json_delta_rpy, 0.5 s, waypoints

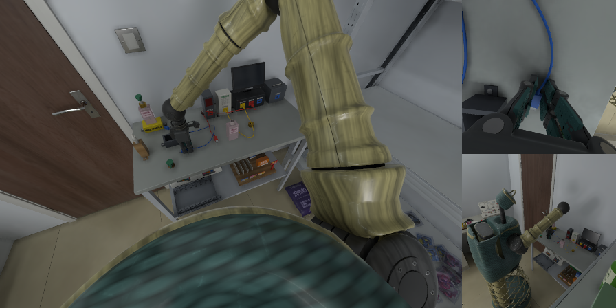R 666 9 19, 0 0 -100, -99 11 -1, 16. Base. Head -20 52. Camera 120 -26 614, 58 -21 -79, -34 -94 0

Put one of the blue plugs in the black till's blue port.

{"arm": {"position": {"x": 4.7, "y": -3.8, "z": 9.7}, "rotation": {"roll": 0.0, "pitch": 0.0, "yaw": -0.5}, "grip": 0.08}, "head": {"pan": 0.0, "tilt": -0.1}}
